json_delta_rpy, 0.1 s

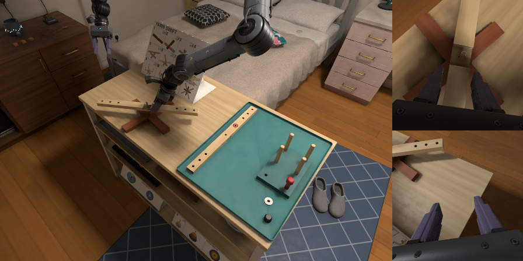R 386 -363 186, 49 37 -79, 60 -80 0, 56. L 425 54 81, 27 -43 -86, -85 -53 0, 49. Base. Camera 948 739 825, -52 -44 -74, -64 76 0

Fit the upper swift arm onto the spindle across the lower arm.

{"left": {"position": {"x": -3.3, "y": 7.8, "z": 10.7}, "rotation": {"roll": 0.0, "pitch": 0.0, "yaw": 1.2}}}
